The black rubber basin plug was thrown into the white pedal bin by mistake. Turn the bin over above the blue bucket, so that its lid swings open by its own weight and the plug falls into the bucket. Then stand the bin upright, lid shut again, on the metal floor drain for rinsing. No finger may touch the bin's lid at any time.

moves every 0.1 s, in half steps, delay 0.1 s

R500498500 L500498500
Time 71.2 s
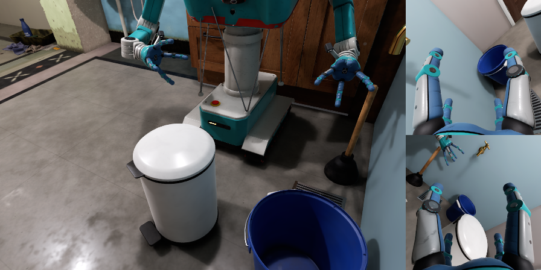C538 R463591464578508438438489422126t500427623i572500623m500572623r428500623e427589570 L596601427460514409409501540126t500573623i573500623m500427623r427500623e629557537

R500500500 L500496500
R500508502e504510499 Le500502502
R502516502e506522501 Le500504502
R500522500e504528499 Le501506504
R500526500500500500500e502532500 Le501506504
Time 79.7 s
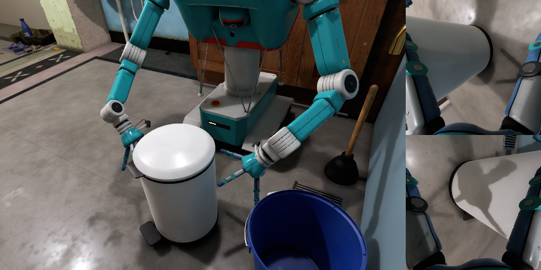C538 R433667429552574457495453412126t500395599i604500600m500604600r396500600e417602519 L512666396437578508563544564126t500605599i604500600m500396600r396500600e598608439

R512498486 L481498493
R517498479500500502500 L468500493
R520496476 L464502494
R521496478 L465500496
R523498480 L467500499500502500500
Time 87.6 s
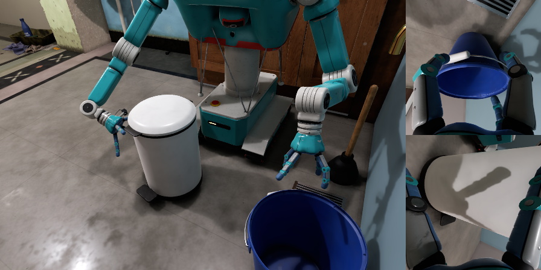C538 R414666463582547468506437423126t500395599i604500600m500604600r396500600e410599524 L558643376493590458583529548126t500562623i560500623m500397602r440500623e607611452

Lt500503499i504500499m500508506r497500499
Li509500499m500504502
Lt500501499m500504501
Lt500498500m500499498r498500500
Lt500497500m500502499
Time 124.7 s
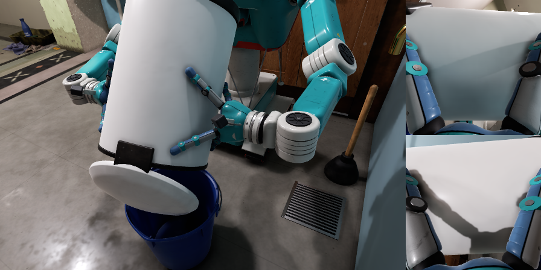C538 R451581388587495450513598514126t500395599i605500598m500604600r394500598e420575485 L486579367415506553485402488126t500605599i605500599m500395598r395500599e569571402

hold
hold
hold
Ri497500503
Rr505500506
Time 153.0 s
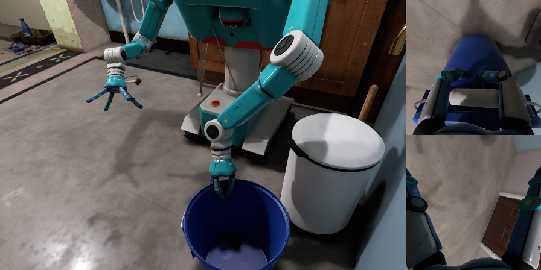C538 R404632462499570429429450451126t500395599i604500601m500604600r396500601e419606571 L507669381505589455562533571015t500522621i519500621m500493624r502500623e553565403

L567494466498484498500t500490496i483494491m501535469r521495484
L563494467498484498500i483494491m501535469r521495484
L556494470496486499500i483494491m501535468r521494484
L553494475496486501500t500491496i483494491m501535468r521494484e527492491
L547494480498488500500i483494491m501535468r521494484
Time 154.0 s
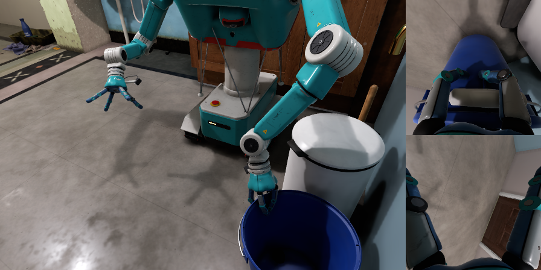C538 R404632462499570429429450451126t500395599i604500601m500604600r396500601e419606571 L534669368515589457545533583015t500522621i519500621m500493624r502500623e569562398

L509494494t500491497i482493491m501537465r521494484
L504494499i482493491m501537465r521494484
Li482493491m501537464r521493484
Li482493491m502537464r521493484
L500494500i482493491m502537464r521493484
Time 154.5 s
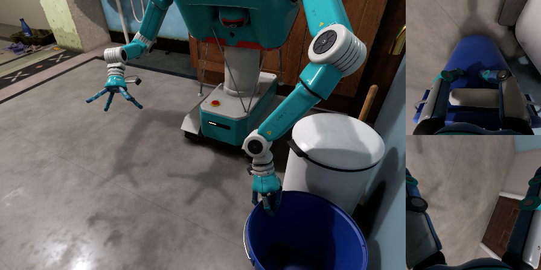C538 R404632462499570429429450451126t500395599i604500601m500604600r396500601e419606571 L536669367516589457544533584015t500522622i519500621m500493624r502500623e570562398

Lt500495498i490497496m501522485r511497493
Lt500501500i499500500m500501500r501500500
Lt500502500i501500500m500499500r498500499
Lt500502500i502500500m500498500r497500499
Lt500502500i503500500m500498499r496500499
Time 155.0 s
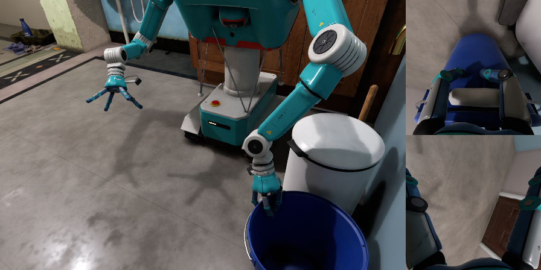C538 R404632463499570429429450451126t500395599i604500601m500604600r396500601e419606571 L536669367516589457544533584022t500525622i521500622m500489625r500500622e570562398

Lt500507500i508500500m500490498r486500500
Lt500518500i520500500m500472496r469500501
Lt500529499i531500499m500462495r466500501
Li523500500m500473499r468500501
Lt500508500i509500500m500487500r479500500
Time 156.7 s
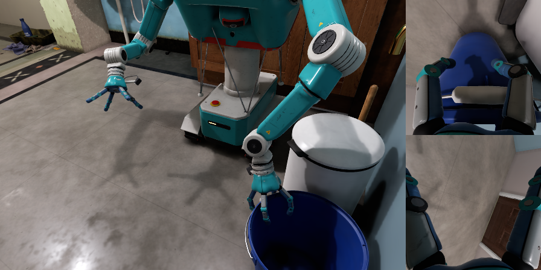C538 R404632463499570429429450451126t500395599i604500601m500604600r396500601e419606571 L536668367517588456544533583088t500551623i550500623m500450623r450500623e570562398

L493464507r488500500
L489454508e500466490
L485444509
L479436510
L467432512500500498500
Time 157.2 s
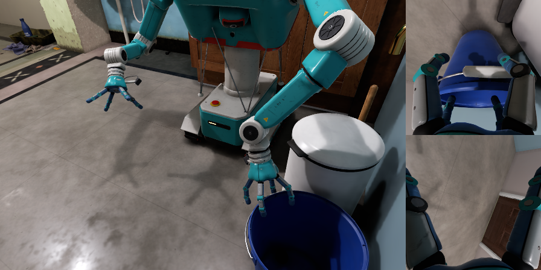C538 R404632463499570429429450451126t500395599i604500601m500604600r396500601e419606571 L532655369517588456544534583110t500562623i561500623m500439623r438500623e571552396

L452436516497500494500
L437440521492502489500e442474504
L423448525489506486500e423482511
L422450530488514488500e429486512
L433452534487524494500e451480508
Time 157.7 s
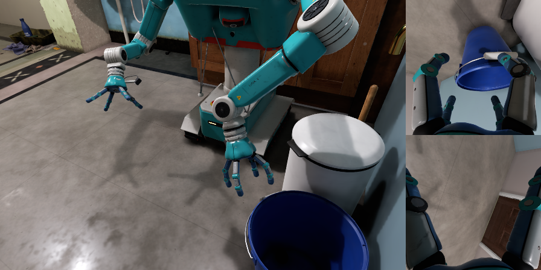C538 R404632463499570429428450451126t500395599i604500601m500604600r396500601e419606571 L515640375521583448552535578110t500562623i561500623m500438623r438500623e556546397

L445452534486530500500t500507500i508500500m500492500r492500500e470474505
L455456532487532504500t500516497i516500497m500484497r484500497e481474505
L461462531489530504500t500521492i523500491m500477491r478500491
L466466526490526504500t500523487i526500486m500474486r474500486
L471472521492522503500t500525483i528500480m500472480r472500480
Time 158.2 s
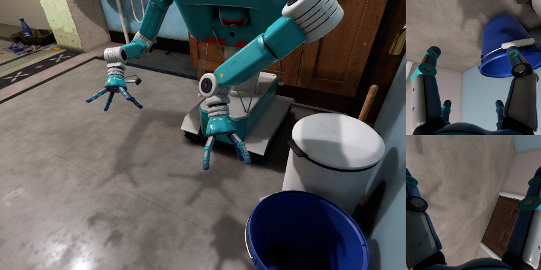C538 R404632463499570429429450451126t500395599i604500601m500604600r396500601e419606571 L501629383503576436570544556126t500584616i584500617m500416617r416500616e551539398

L477476518494518501500t500521483i521500482m500479482r478500482
L480478516494514501500t500512489r488500488
L484482513494512503500t500505494
L489488508496508503500
hold
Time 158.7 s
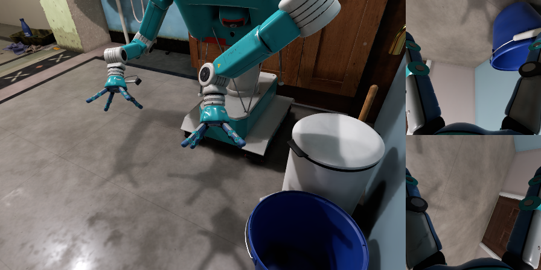C538 R404632463499570429429450451126t500395599i604500601m500604600r396500601e419606571 L496624387493573432575548544126t500604599i602500602m500397602r396500600e549537399

L498496502
L500496502
hold
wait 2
L502500500
hold
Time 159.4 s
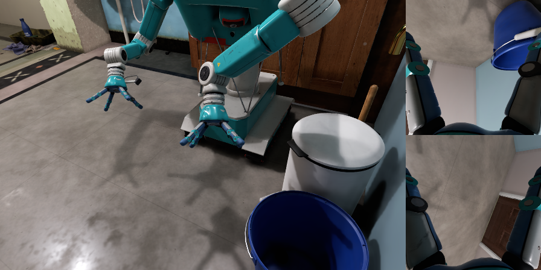C538 R404632463499570429429450451126t500395599i604500601m500604600r396500601e419606571 L496624387493573432575548544126t500604600i602500602m500397602r396500600e549537399

hold
hold
hold
hold
hold
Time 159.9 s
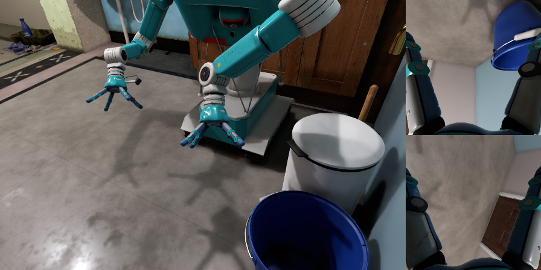C538 R404632463499570429429450451126t500395599i604500601m500604600r396500601e419606571 L496625387493573432575548544126t500604600i602500602m500397602r396500600e549537399

hold
hold
hold
hold
hold
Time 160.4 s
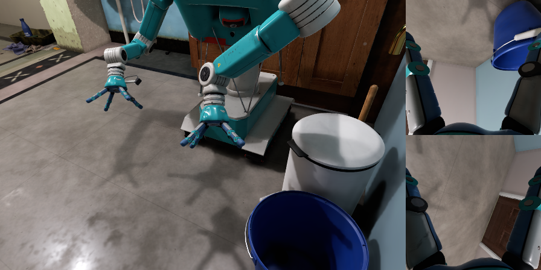C538 R404632463499570429429450451126t500395599i604500601m500604600r396500601e419606571 L496625387493573432575548544126t500604600i602500602m500397602r396500600e549537399

done
